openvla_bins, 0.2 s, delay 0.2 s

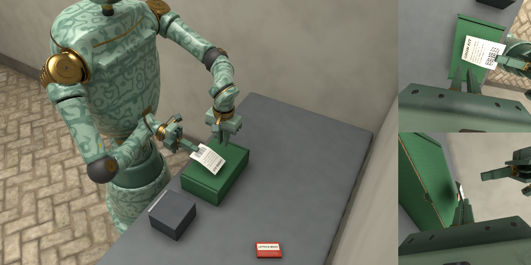R -14 62 1141, 84 43 -32, 7 -68 -73, 0. L 82 31 1082, 4 73 68, -84 -34 42, 12. Base. Camera 1744, -3 -73 -68

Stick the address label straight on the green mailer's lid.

129 128 128 128 128 128 0 128 128 128 128 128 128 28 128 128 128
